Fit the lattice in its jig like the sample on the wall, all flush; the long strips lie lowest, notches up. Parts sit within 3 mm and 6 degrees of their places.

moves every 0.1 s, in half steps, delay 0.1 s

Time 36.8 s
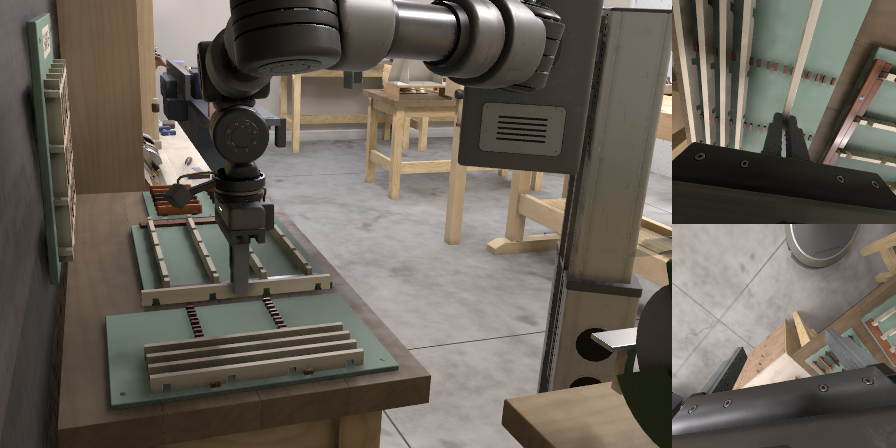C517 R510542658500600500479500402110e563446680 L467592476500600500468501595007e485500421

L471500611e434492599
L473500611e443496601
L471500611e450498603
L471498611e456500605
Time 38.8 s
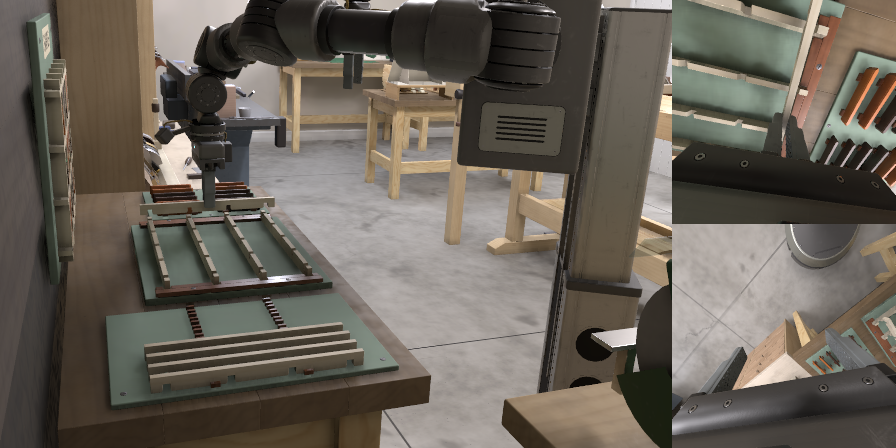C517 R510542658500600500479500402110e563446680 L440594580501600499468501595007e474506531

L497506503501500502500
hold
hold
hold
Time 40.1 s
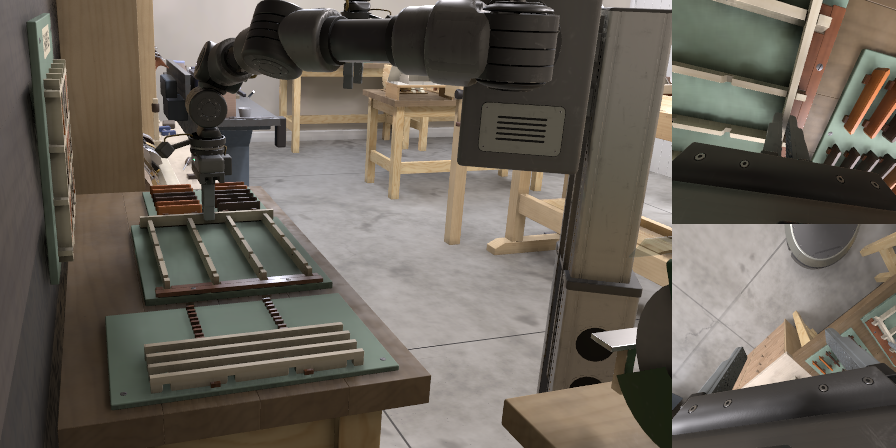C517 R510542658500600500479500402110e563446680 L439601580500600501468499595007e476512534

hold
L500502500
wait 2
L500502500501500502510
L500502500501500502508
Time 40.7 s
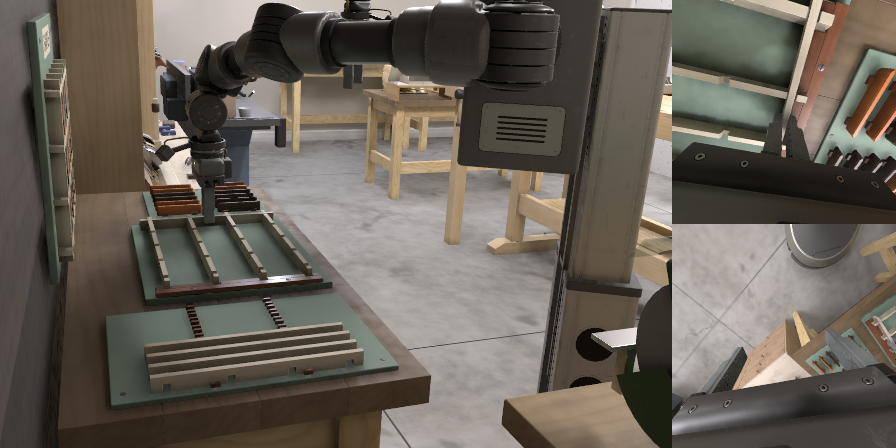C517 R510542658500600500479500402110e563446680 L439602580500600501468499595007e476513535

hold
hold
L501486498
L502462491
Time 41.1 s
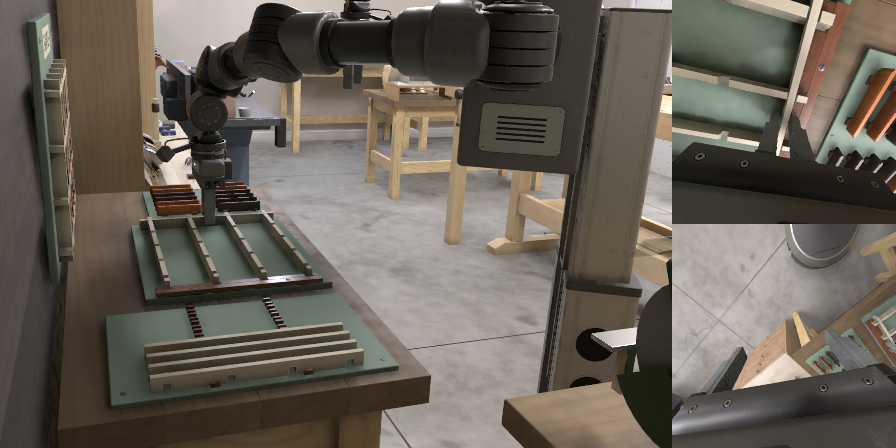C517 R510542658500600500479500402110e563446680 L439602580500600501468499595015e476513534

L507454467e470452450
Re500500500 L517464432e453452408
L526478405
L531494388499500498500
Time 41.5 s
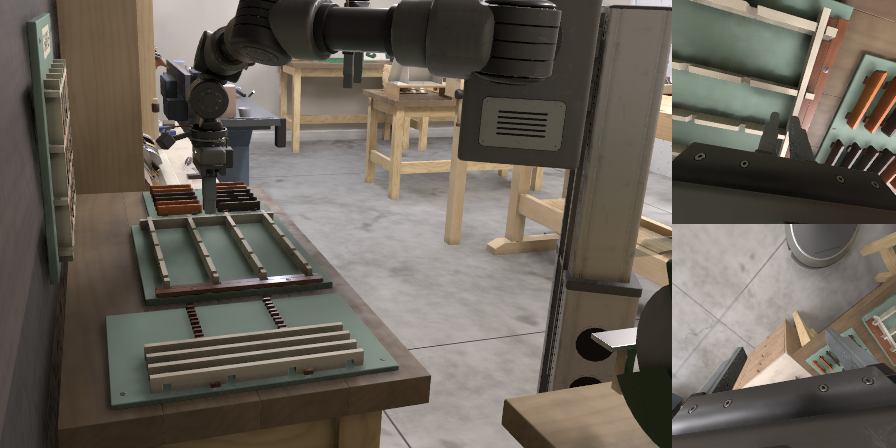C517 R510542658500600500479500402110e563445680 L441595574499600500468499595015e470505524

L530494384
L532500384
L533500388
L532500386
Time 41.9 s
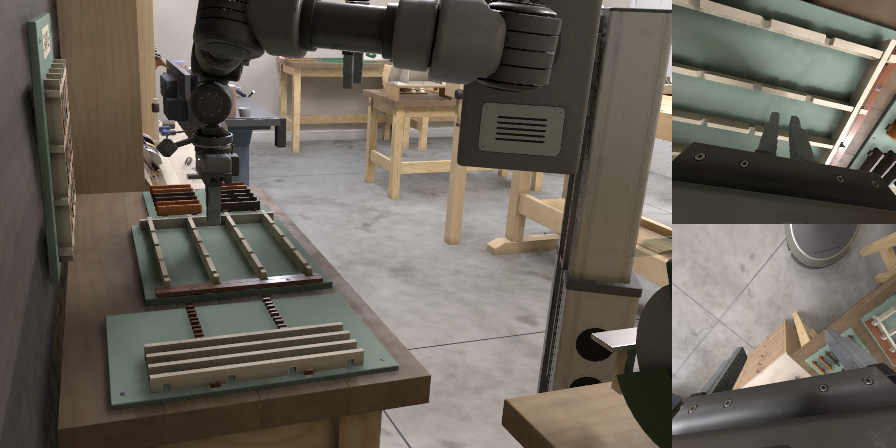C517 R510542658500600500479500402110e563446680 L446594552499600501468499595015e462502498

L532500384
L532500384e506490389
L532500386
L532500386
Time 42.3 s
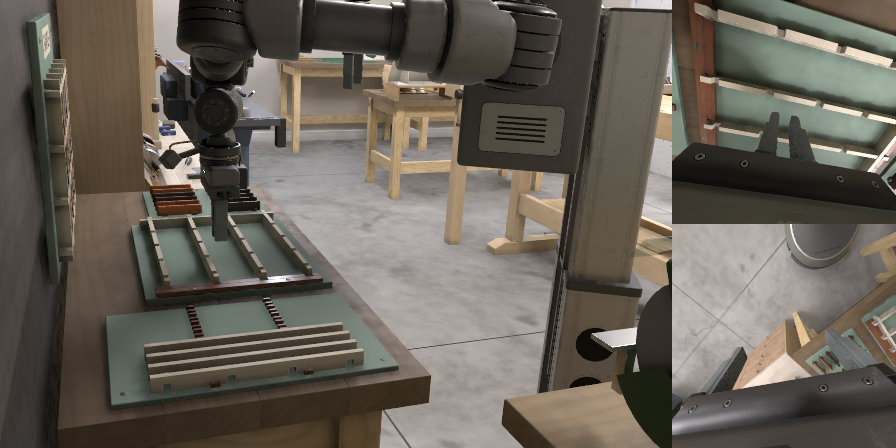C517 R510542658500600500479500402110e563446680 L453594530499600501468499595015e462501474

L531500388
L531500386
L531500386
L532500386e548496396
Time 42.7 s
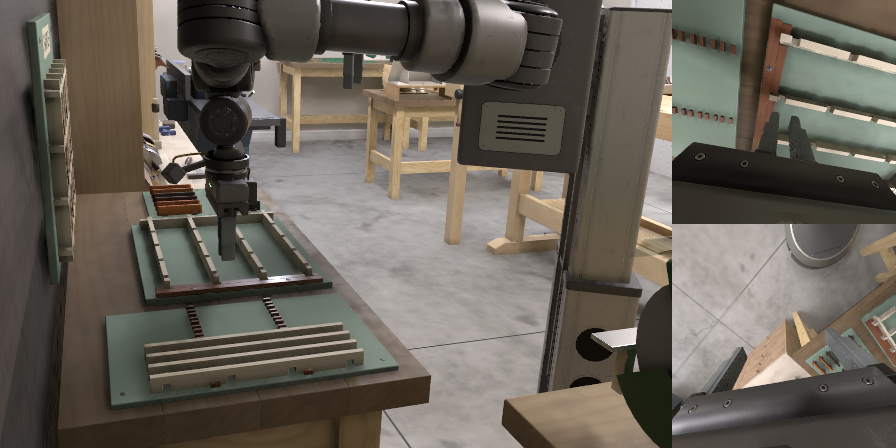C517 R510542658500600500479500402110e563446680 L459594507499600501468499595015e467501452

L532500386e556498395
L532500386e564500395
L531500388e571504401
L531500386e578506405
